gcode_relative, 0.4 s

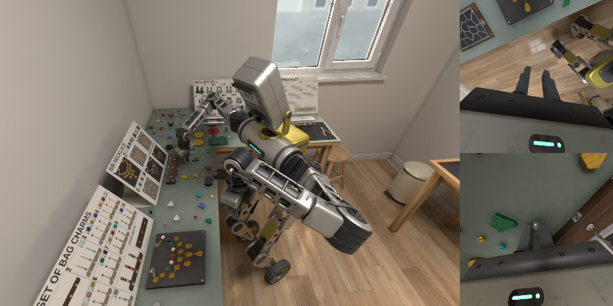R 292 -439 17, 2 -6 -100, 95 31 0, 14. L 341 214 317, 0 -1 -100, -87 -49 1, 24. Base. Camera 565 547 877, -40 -67 -63, -85 52 -1

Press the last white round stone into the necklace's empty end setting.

T1 G91 G1 X0.6 Y10.3 Z27.6 A0.0 B0.0 C0.0 S0.3
